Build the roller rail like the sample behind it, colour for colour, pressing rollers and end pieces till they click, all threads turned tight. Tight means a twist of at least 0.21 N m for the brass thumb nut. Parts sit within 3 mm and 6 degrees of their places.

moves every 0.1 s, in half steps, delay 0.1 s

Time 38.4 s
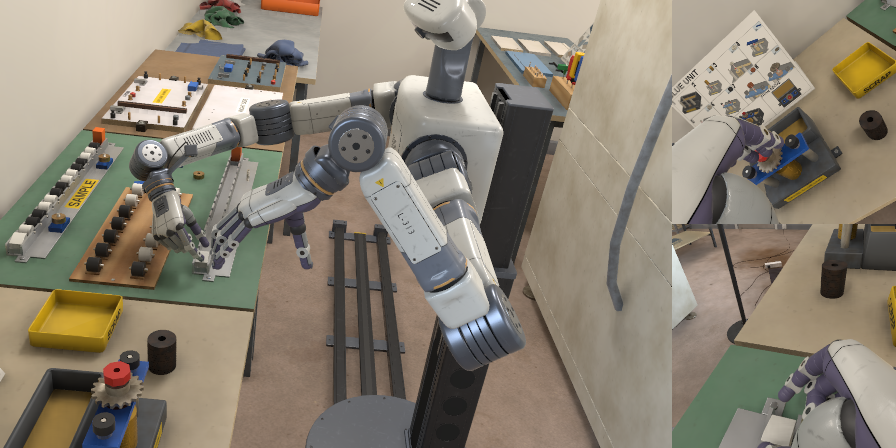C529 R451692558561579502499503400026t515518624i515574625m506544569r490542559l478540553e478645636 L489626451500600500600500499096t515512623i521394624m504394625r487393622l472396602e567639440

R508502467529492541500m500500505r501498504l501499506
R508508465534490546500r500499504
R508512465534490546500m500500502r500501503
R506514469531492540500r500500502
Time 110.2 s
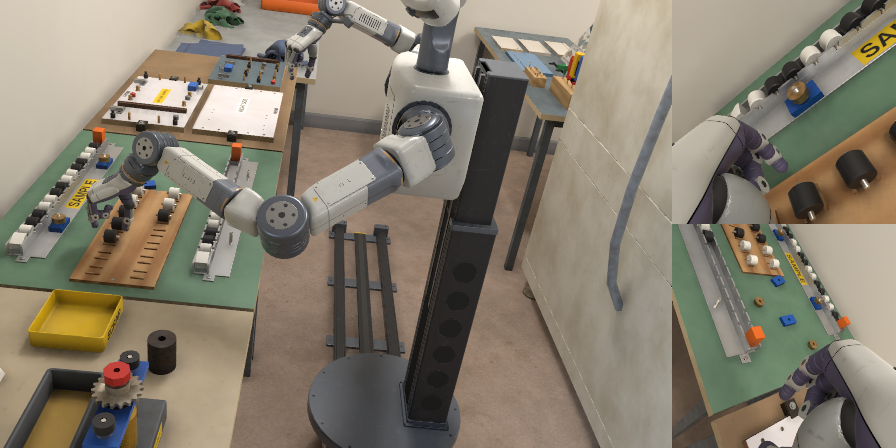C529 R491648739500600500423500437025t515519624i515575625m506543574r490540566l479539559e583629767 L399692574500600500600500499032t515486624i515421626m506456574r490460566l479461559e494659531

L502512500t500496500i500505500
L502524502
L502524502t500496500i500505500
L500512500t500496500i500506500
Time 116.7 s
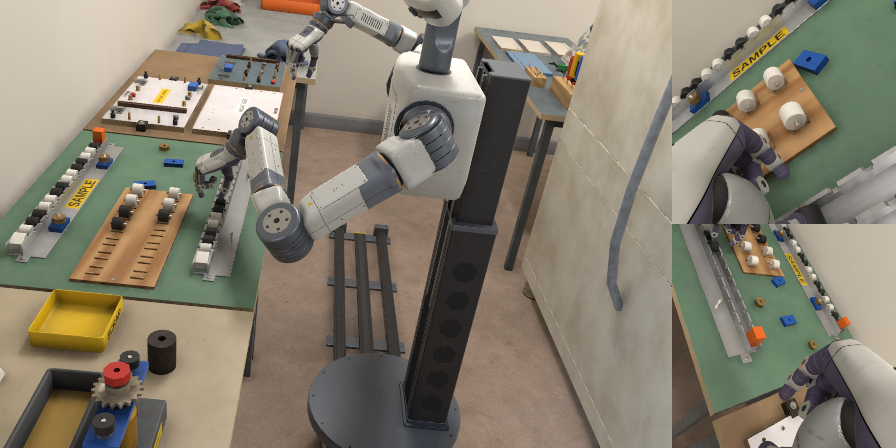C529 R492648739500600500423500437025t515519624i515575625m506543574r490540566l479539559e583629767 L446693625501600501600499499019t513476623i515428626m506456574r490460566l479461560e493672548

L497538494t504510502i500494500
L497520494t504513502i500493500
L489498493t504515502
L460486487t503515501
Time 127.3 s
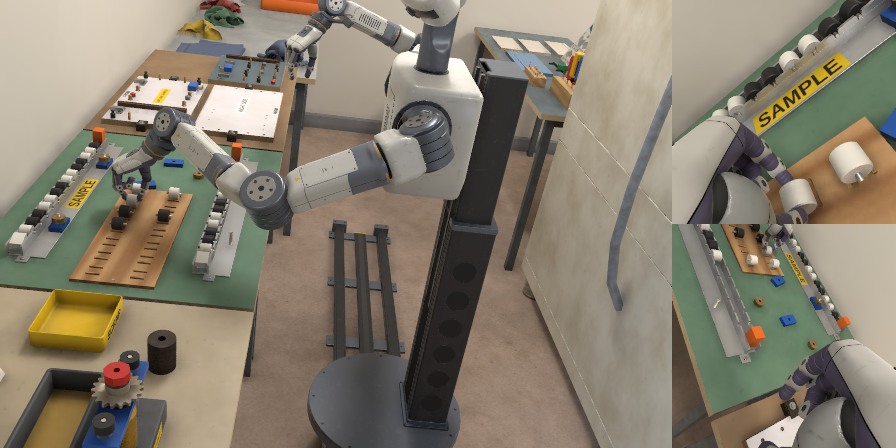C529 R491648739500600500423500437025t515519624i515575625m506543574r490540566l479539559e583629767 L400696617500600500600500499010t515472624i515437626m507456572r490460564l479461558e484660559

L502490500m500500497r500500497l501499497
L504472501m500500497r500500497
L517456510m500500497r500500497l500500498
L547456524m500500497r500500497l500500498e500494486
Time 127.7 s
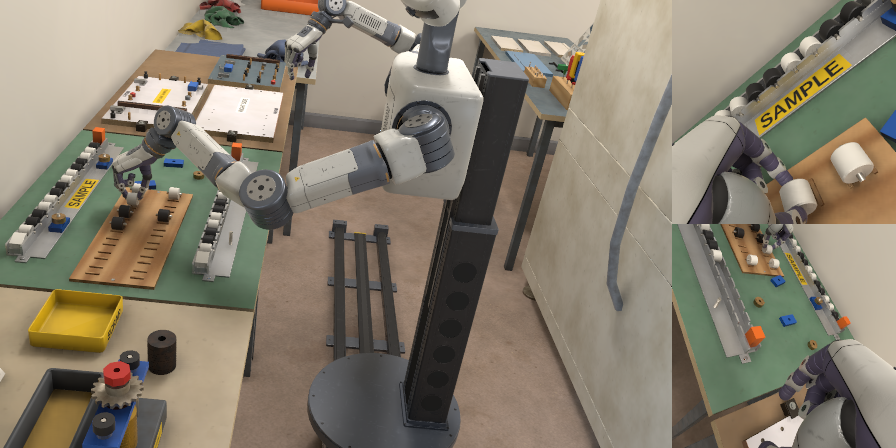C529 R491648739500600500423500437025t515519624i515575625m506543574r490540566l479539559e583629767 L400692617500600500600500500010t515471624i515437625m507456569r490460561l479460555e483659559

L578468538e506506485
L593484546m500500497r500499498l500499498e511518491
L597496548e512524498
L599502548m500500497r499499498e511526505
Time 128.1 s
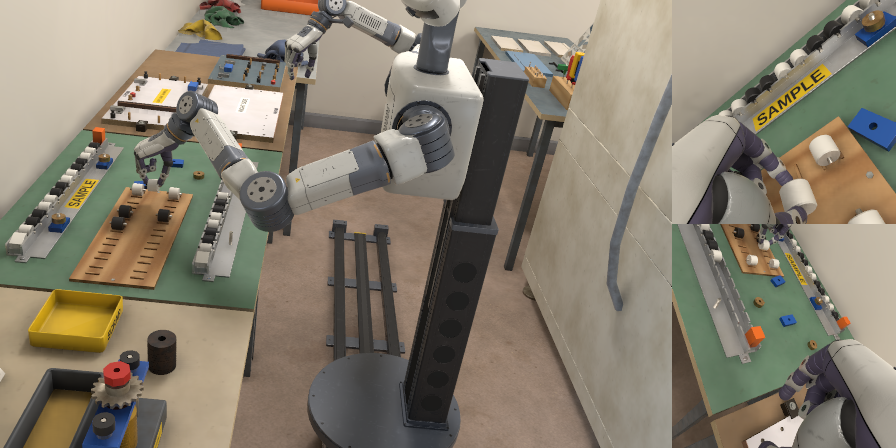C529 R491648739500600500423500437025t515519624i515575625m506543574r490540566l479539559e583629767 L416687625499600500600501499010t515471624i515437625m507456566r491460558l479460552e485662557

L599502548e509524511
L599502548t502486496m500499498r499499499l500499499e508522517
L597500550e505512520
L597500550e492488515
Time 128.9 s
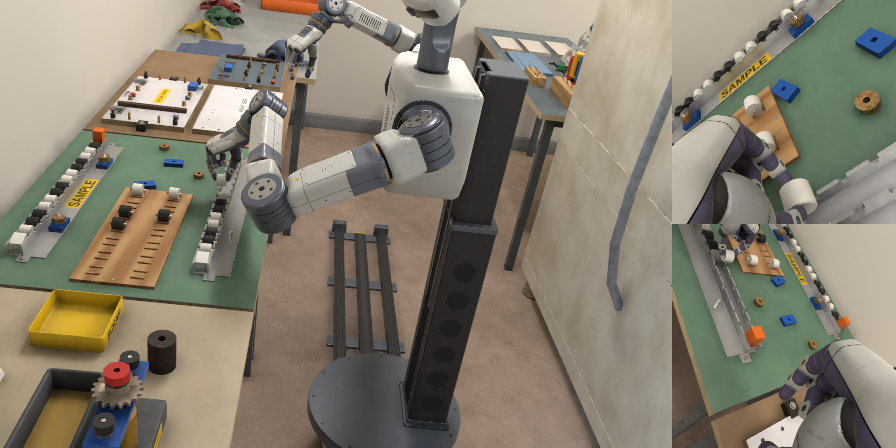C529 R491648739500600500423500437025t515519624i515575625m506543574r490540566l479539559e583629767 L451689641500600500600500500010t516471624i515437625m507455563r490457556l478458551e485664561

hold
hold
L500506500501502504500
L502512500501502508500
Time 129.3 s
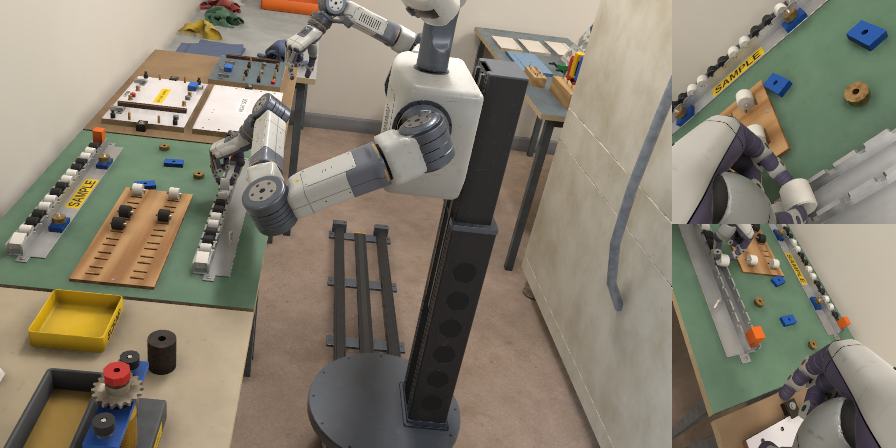C529 R491648739500600500423500437025t515519624i515575625m506543574r490540566l479539559e583629767 L452691642499600500600501499010t516471624i515437625m507455563r490457556l478458550e486665561

L502518500499502508500
L500522500
L498522500
L500516500
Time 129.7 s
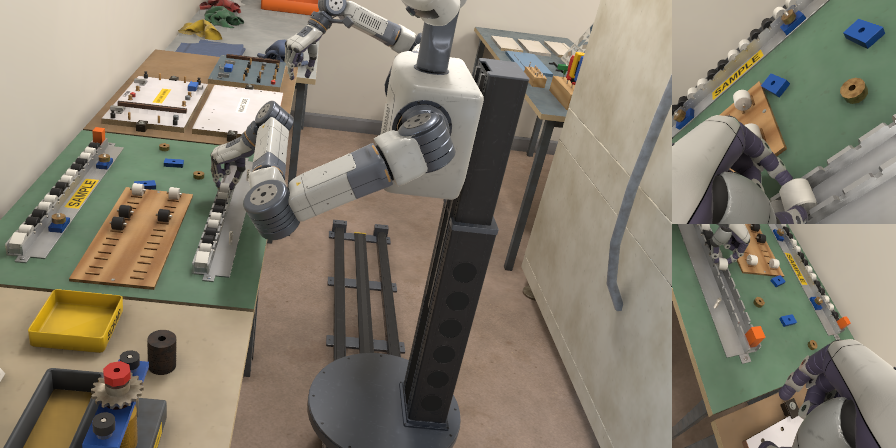C529 R491648739500600500423500437025t515519624i515575625m506543574r490540566l479539559e583629767 L452695642496600500600504498010t516471624i515437625m507455563r490457556l478458550e487667560

L500508498
hold
hold
L500502500
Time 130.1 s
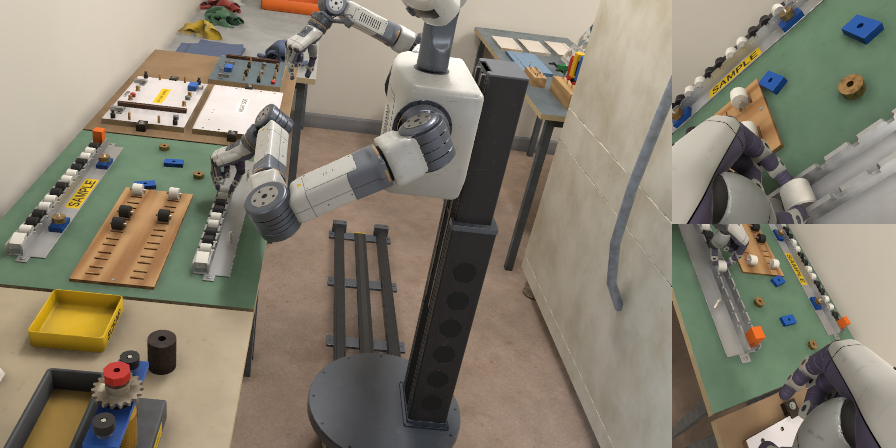C529 R491648739500600500423500437025t515519624i515575625m506543574r490540566l479539559e583629767 L452696642496600500600504498010t516471624i515437625m507455563r490457556l478458550e487667560

Lt500490498i502511497
Lt500497499i501504499
L500498500t500501500i500499500
L498484500t500503500i500497500
L492472499t500505500i500495500
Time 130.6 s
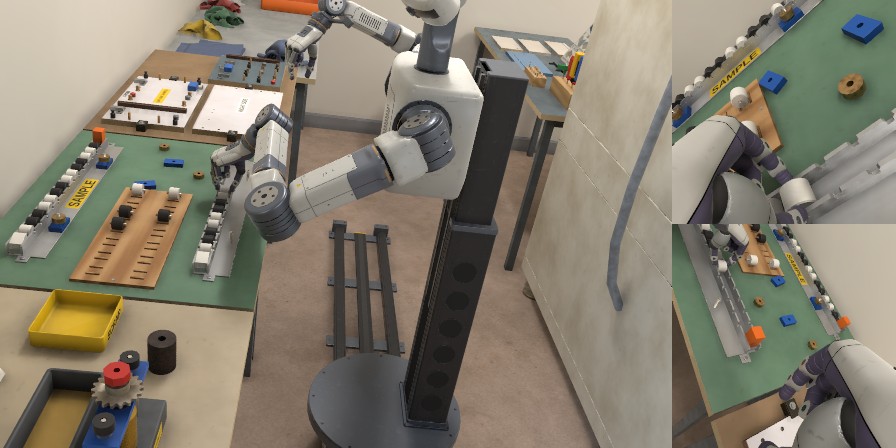C529 R491648739500600500423500437025t515519624i515575625m506543574r490540566l479539559e583629767 L452695642496600500600504498013t516473624i515435626m507455563r490457556l478458550e487667560

L484472500501500496500t500507500i500493500m500501505r500502504l500502504
L478484501501498494500t500504500m500502507r500501503l500501503
L474494501t499502500m499502507r500502507l501502506
L476504501499498496500i500499500m499500506r500500504l501501502
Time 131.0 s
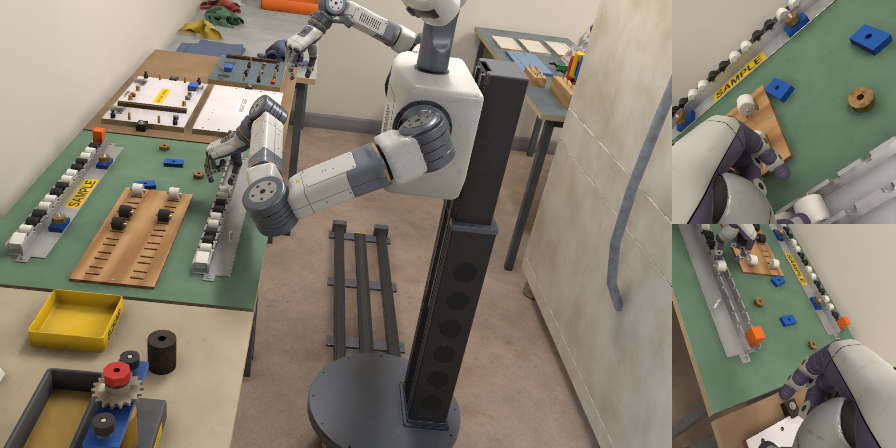C529 R491648739500600500423500437025t515519624i515575625m506543574r490540566l479539559e583629767 L448691642498600500600502499020t516478624i515428626m507457569r490459560l478460554e485664561

L486510500m499500505r500500504l501502503
L496514501m500500502r500500502l501501503
L502520500m500500502r500500502
L502526500r500500502e503506494
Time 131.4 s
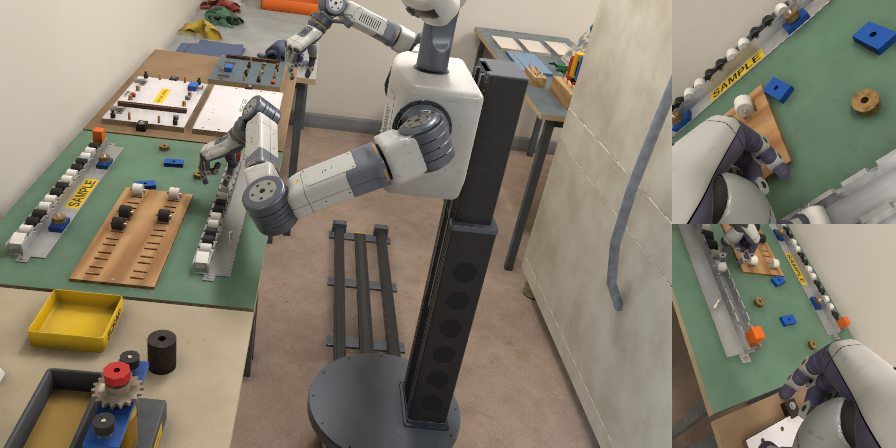C529 R491648739500600500423500437025t515519624i515575625m506543574r490540566l479539559e583629767 L446693642500600500600500499020t515478624i515428626m506457573r490459564l479461558e486665562

L500534498r500500502l500500501
L498540496t500501501r500501501
L498542496r500501501
hold
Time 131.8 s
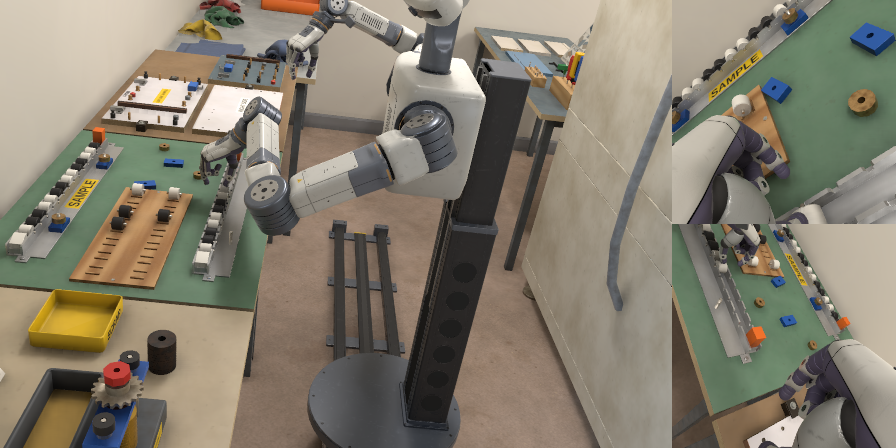C529 R492647739500600500423500437025t515519624i515575625m506543574r490540566l479539559e583629767 L447693643500600501600500499019t514477623i515428626m506457574r490460566l479462559e486664562

hold
L495518493t502510502i500493500
L490496487t502513502
L469480466t501515502
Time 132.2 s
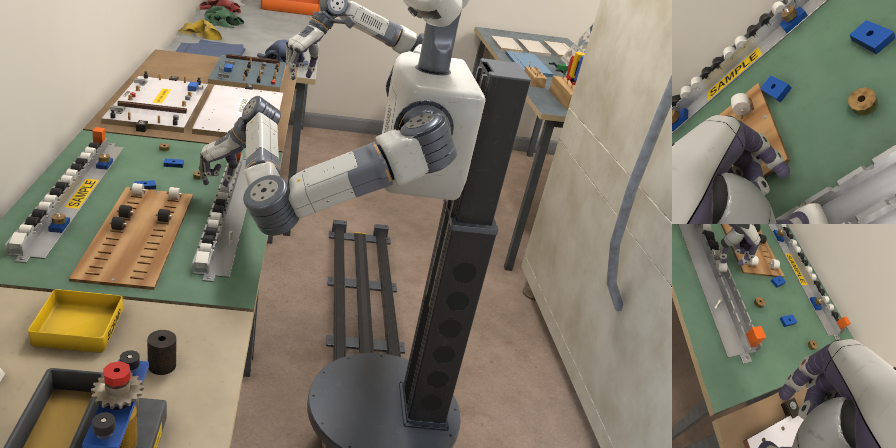C529 R491648739500600500423500437025t515519624i515575625m506543574r490540566l479539559e583629767 L446693642501600500600499500025t517481624i515423626m506456574r490460566l479462559e485664561

L452472440t500512501
L437476419t499501500
L430490414t499496499e508480436
L424500415e508478440
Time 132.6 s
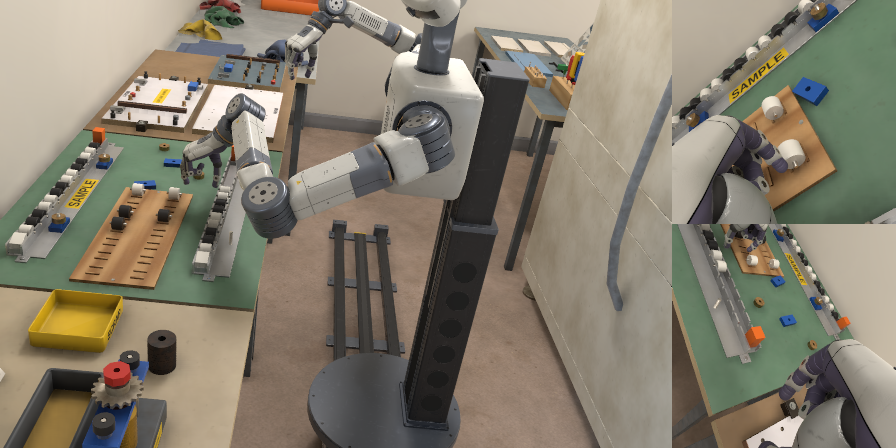C529 R491648739500600500423500437025t515519624i515575625m506543574r490540566l479539559e583629767 L434689627500600500600500499035t515489625i515421626m506456574r490460566l479462559e486660550

L425502417
L426500415
L428498414
L428500414
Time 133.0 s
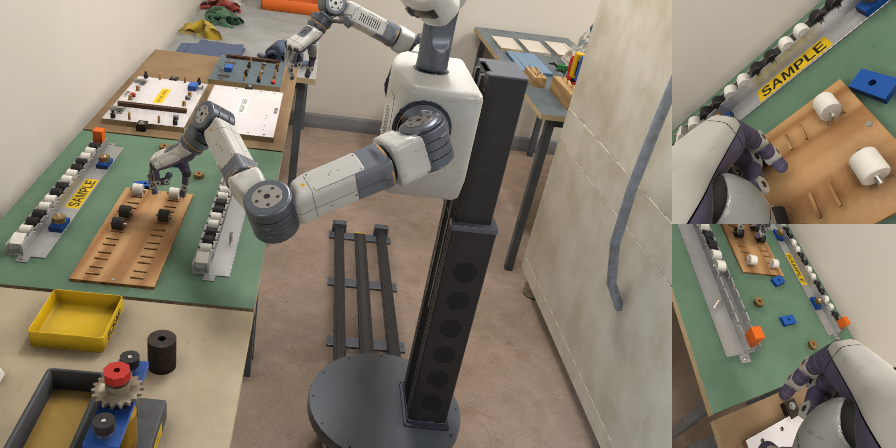C529 R491648739500600500423500437025t515519624i515575625m506543574r490540566l479539559e583629767 L418689610500600500600500499032t515486624i515421626m506456574r490460566l479462559e488657541

L426500415
L429502416
L433502420
L450512442
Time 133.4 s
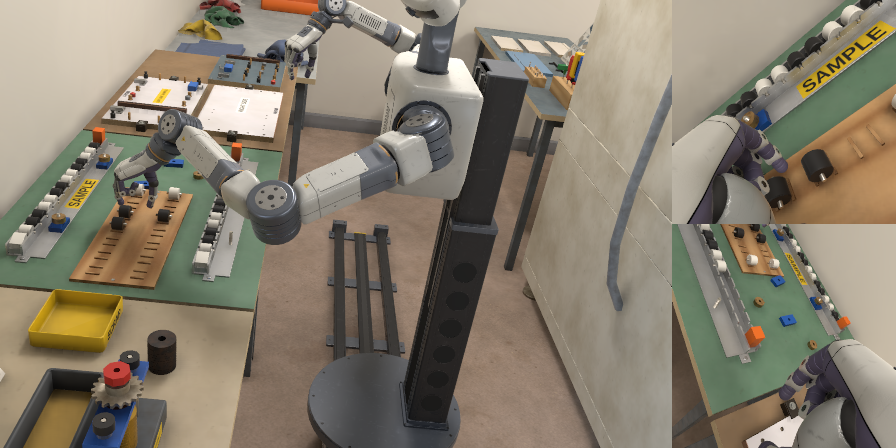C529 R491648739500600500423500437025t515519624i515575625m506543574r490540566l479539559e583629767 L404690593500600500600500499032t515486624i515421626m506456574r490460566l479462559e489654537

L469518464e499494496
L486516486
L495506495
hold
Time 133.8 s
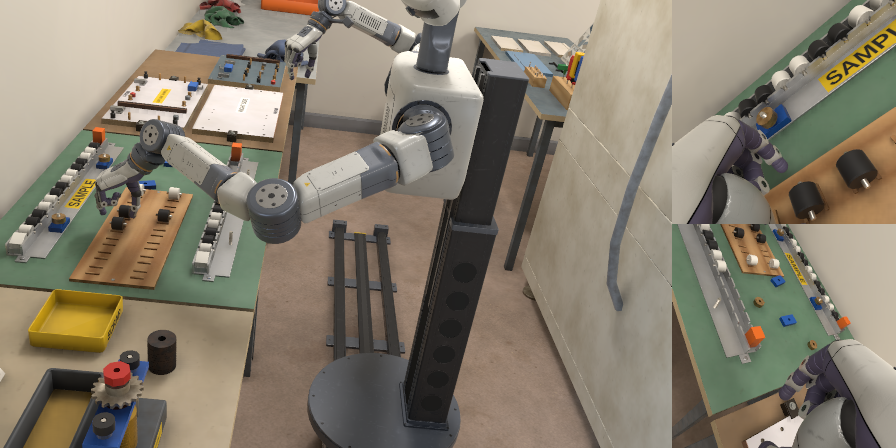C529 R491648739500600500423500437025t515519624i515575625m506543574r490540566l479539559e583629767 L399692588500600500600500499032t515486624i515421626m506456574r490460566l479462559e489654536

hold
L500512500t500496500i500505500
L500524500
L500524502t500496500i500505500
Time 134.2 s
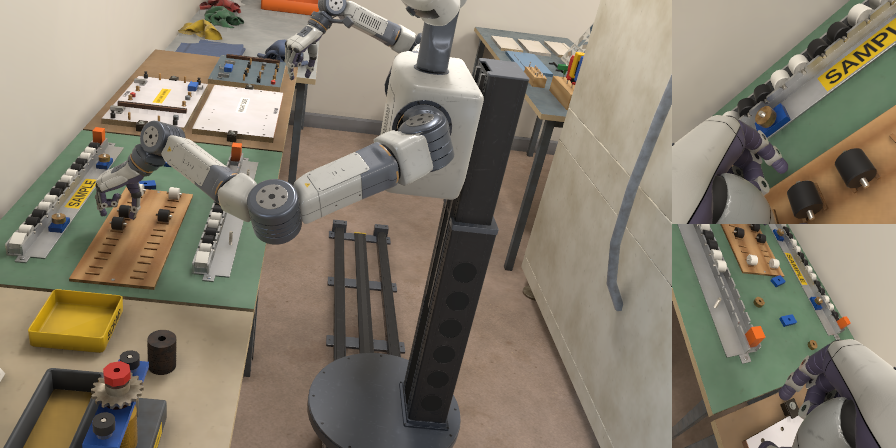C529 R491648739500600500423500437025t515519624i515575625m506543574r490540566l479539559e583629767 L399694588500600500600500500028t515484624i515424626m506456574r490460566l479462559e489655536

L500512502t500496500i500506500
L502504500t500496500i500506500
Lt500496500i500506500
Lt500496500i500506500
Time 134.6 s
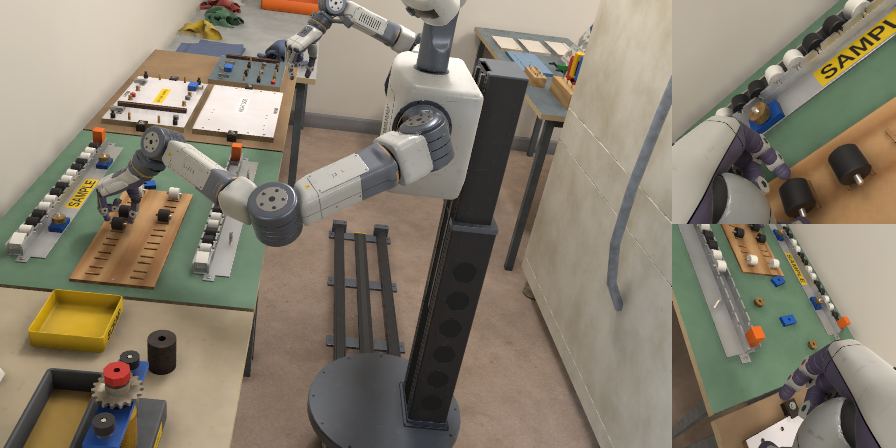C529 R491648739500600500423500437025t515519624i515575625m506543574r490540566l479539559e583629767 L400696588500600500600500500021t515479624i516431626m506456574r490460566l479462559e489656536

Lt500496500i500506500
Lt500496500i500506500
Lt500495500i500506500
Lt499495500i500506500
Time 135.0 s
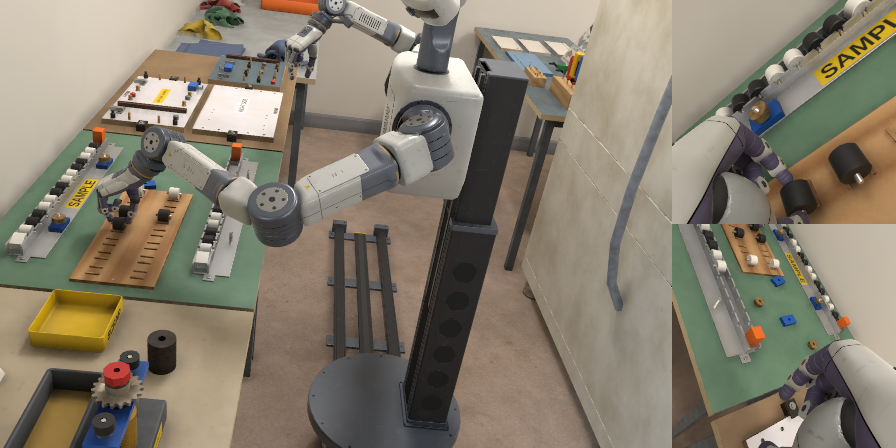C529 R491648739500600500423500437025t515519624i515575625m506543574r490540566l479539559e583629767 L400696588500600500600500500013t515475624i516437626m506456574r490460566l479462559e489656536

Lt499495500
Lt500496499i501506498l500499500
Lt501490497i502512496m500500497r500500497l500499498
Lt502485496i503516494l501500497
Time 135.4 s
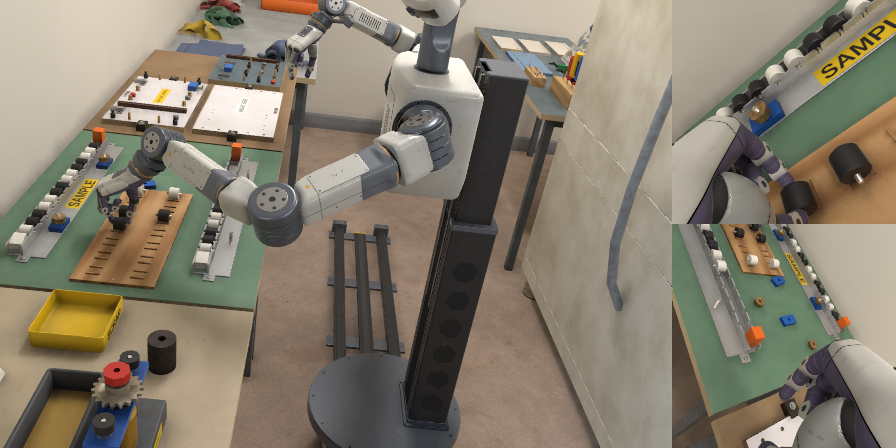C529 R491648739500600500423500437025t515519624i515575625m506543574r490540566l479539559e583629767 L400696588500600500600500500011t515474625i516439626m506456574r490460566l479461559e489656536

Lt502485496i502514495m500500497r500500497l501499497
Lt502484496i502516495m500500497r500500497l501499498
L500498500m500500497r500500497l501499498
L502480504m500500497l500500498
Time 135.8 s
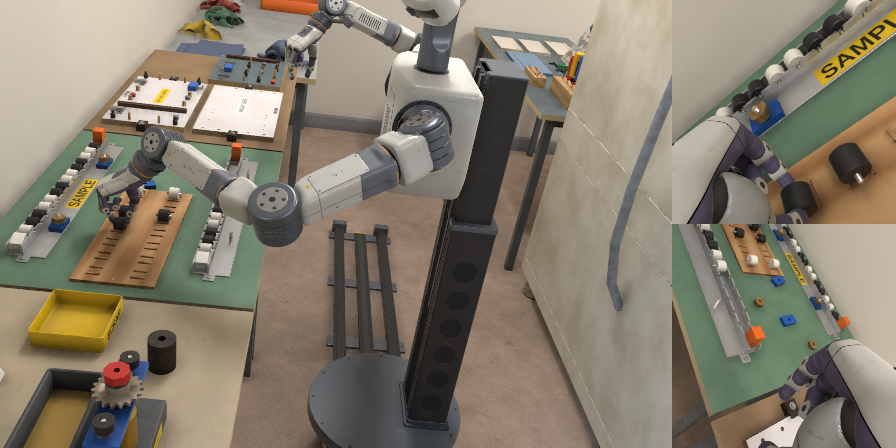C529 R491648739500600500423500437025t515519624i515575625m506543574r490540566l479539559e583629767 L400696588500600500600500500010t515473624i515440626m506456569r490460562l479460555e489655536

L507458509m500500497r500500497l500500498
L524452533
L548462558m500500497r500499497l500499498
L563480579
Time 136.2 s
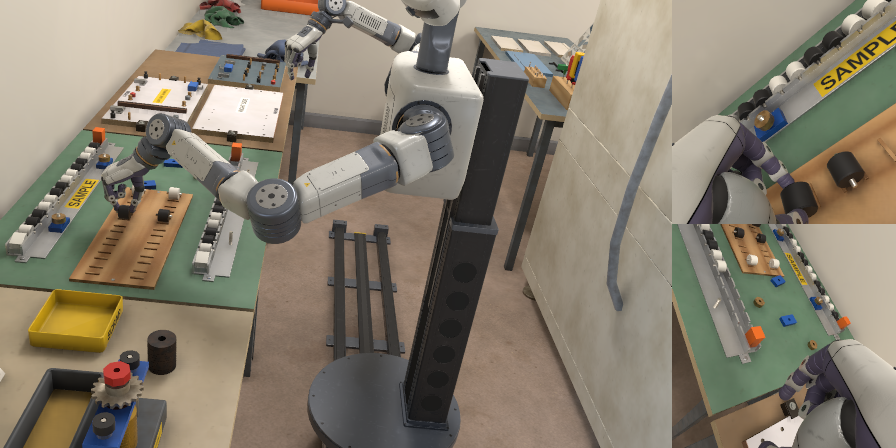C529 R491648739500600500423500437025t515519624i515575625m506543574r490540566l479539559e583629767 L405688595499600500600501500010t515474624i515440626m506456566r490460559l479460553e488654537

L567494584m500500497l500499498e492506519
L570500586r500499498
L572500586
L570500586m500499499r499499499l500499499
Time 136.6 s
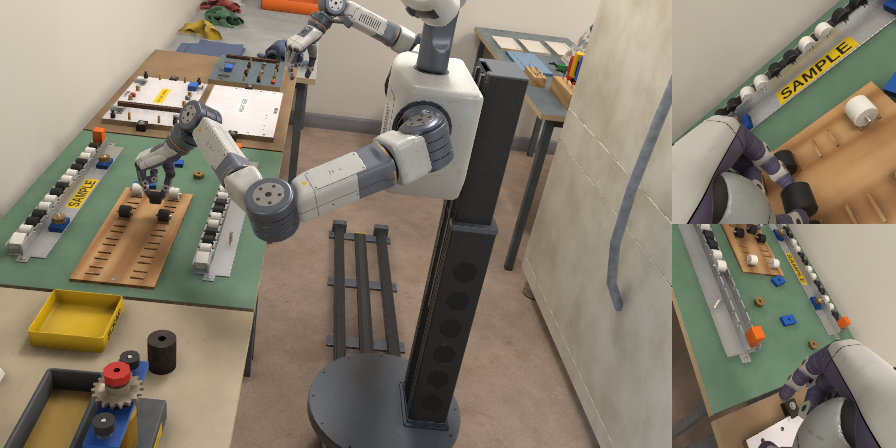C529 R491648739500600500423500437025t515519624i515575625m506543574r490540566l479539559e583629767 L419687612499600500600501500010t515474624i515440626m506456564r490459556l478459551e487656541

L570500586
L570500586m500499499r499498499
L570500586
L570500586e488508560
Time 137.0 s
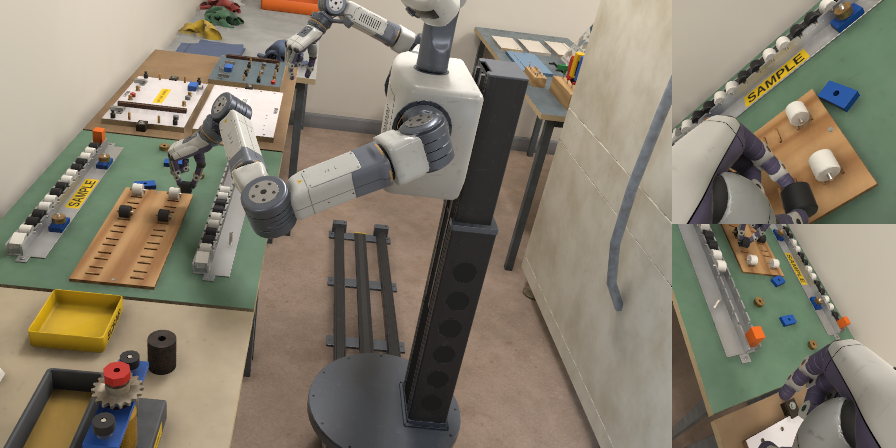C529 R491648739500600500423500437025t515519624i515575625m506543574r490540566l479539559e583629767 L434687629499600500600501500011t515474624i515440626m506455563r490457556l478458551e485659552

L570500586e488506564
L567500584e491506568
L565502580
L550512560
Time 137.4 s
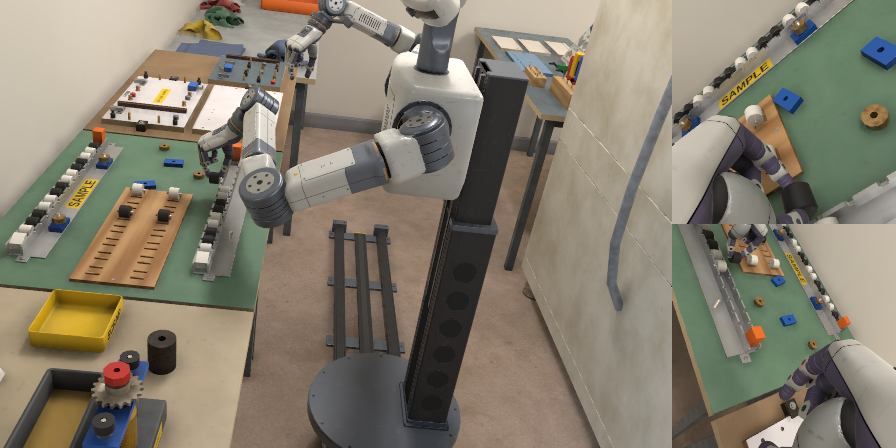C529 R491648739500600500423500437025t515519624i515575625m506543574r490540566l479539559e583629767 L448687646499600500600501500011t515474624i515440626m506455563r489457555l478458550e483661566

L531524536
L512520513
hold
L498500500
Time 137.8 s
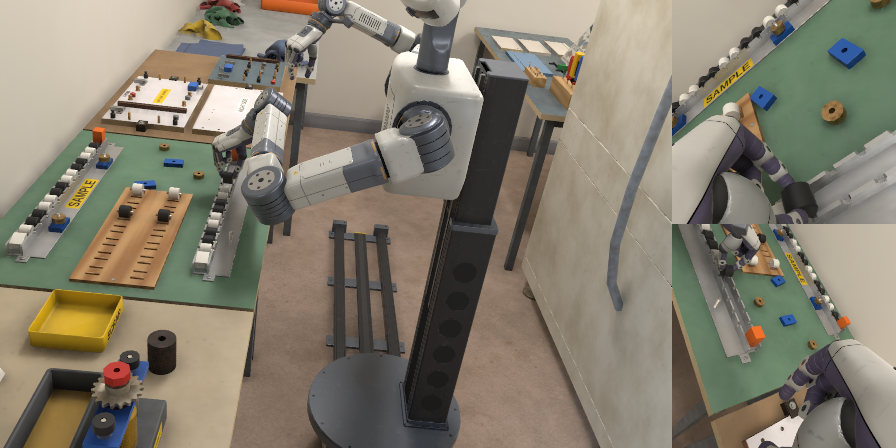C529 R491648739500600500423500437025t515519624i515575625m506543574r490540566l479539559e583629767 L452690651500600500600500500011t515474624i515440626m506455563r489457555l478458550e484663570

hold
L500500502
L498506500
L496514501
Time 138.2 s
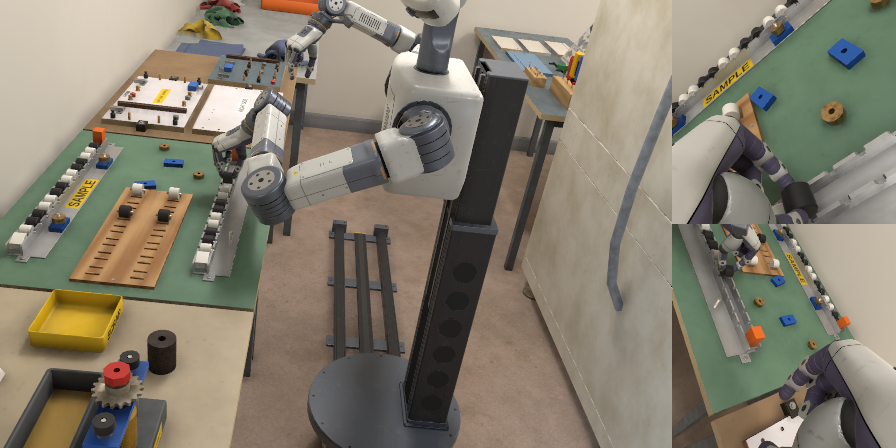C529 R491648739500600500423500437025t515519624i515575625m506543574r490540566l479539559e583629767 L452691651500600500600500499011t515474624i515440626m506455563r489457555l478458550e484663570

L496520499
L498522500
L500520500
L502516500
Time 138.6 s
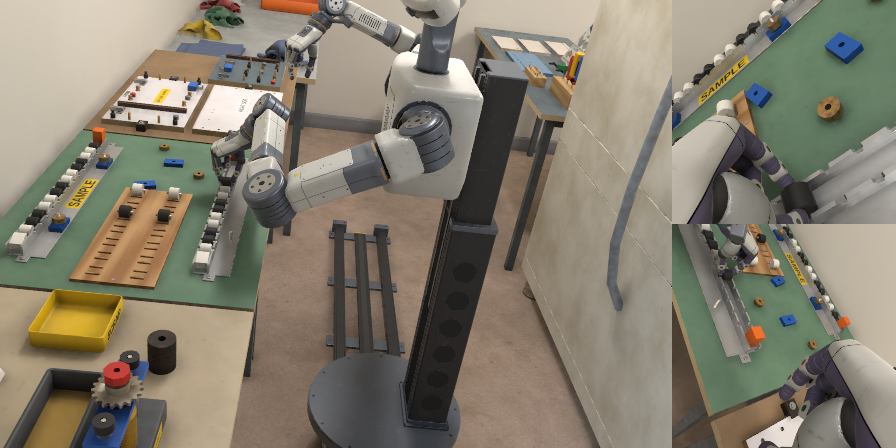C529 R491648739500600500423500437025t515519624i515575625m506543574r490540566l479539559e583629767 L451695651500600500600500500011t515474624i515440626m506455563r489457555l478458550e485665570

L500510500
hold
hold
L500500500t502487497i502512496
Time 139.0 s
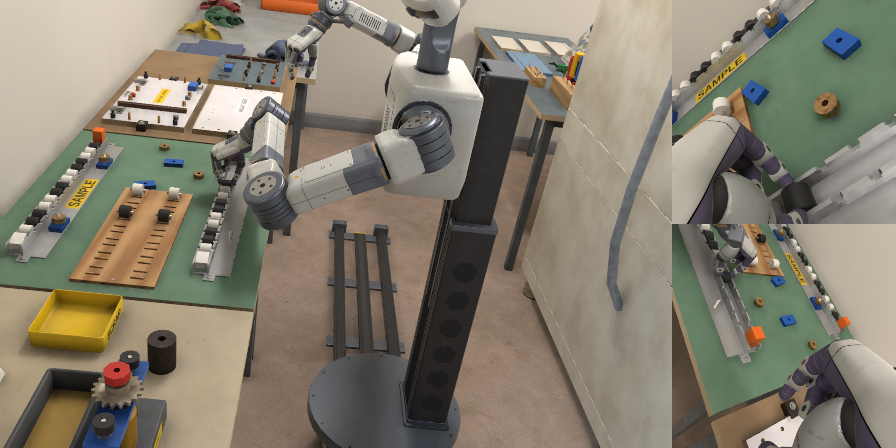C529 R491648739500600500423500437025t515519624i515575625m506543574r490540566l479539559e583629767 L451696651500600500600500500011t515474624i515440626m506455563r489457555l478458550e485666570

L500496500t501495499i501505499
L498486500t500501500i500499500
L494474501t500503500i500497500
L486474500t500505500i499495500
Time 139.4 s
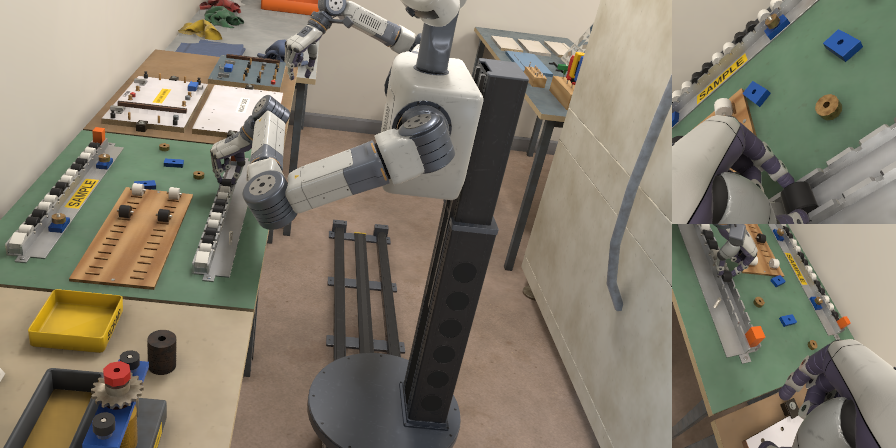C529 R491648739500600500423500437025t515519624i515575625m506543574r490540566l479539559e583629767 L451693651500600500600500500014t515475625i515438626m506455563r489457555l478458550e485665570

L480484499t500508500i499488499m500499503r500501502l500501501
L478496499t500505500i500490499m500501507r500502506l501502505
L480504499t500499500i500494499m500503506r500502505l501503505e496490499
L488508500i500499500m500502507r500502507l501502506
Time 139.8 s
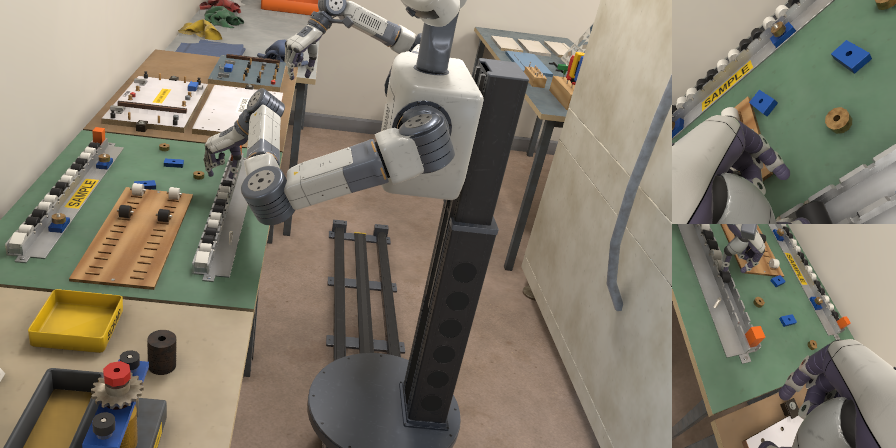C529 R491648739500600500423500437025t515519624i515575625m506543574r490540566l479539559e583629767 L447692651500600500600500499024t515481625i515428625m506456568r490459560l478460554e484663570

L496512501i500501500m500501505l500500503
L502520500r500501504l500500503
L502526500m500500502
L500534498r500500502
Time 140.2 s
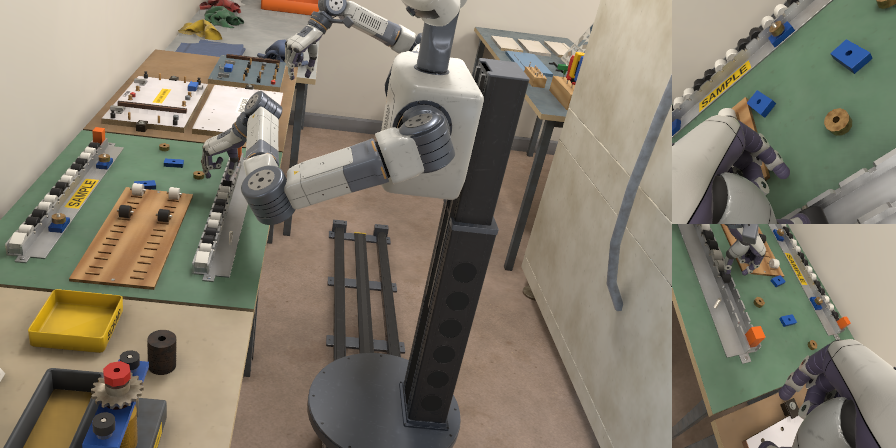C529 R491648739500600500423500437025t515519624i515575625m506543574r490540566l479539559e583629767 L446693651499600501600501499019t515477624i515428625m506457573r490460565l478461558e484663570

L500542498m500499501l501500501
L498544496
Lt501502501
hold
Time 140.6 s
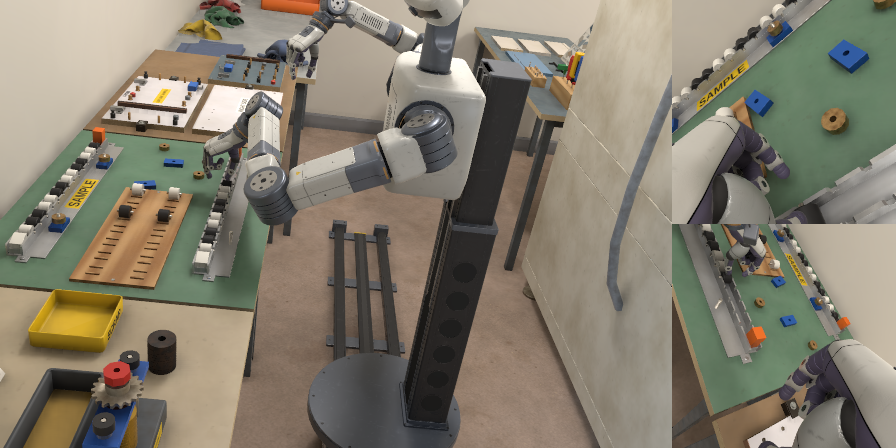C529 R492648739500600500423500437025t515519624i515575625m506543574r490540566l479539559e583629767 L447693652500600501600500499018t514475623i515428625m507456574r490460566l479461559e484663570

Lt502504502
L497538494t502512502i500493500
L495520493t502515502
L493500489t502517502
L483484466t502518502i500497500
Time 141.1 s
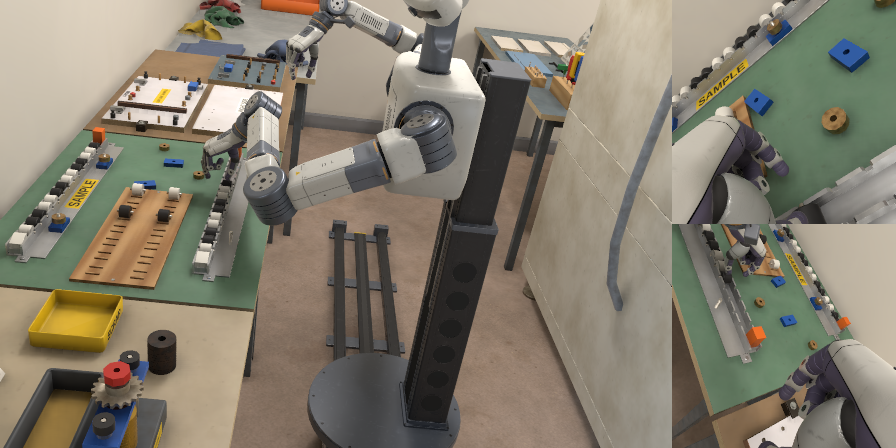C529 R491648739500600500423500437025t515519624i515575625m506543574r490540566l479539559e583629767 L446693651501600501600499500024t516478624i515422625m506456574r490460566l479461559e484663570

L474472439t500515501i500499500
L463474416t499501500e500480425
L458488407t498494499
L453498405t498492499
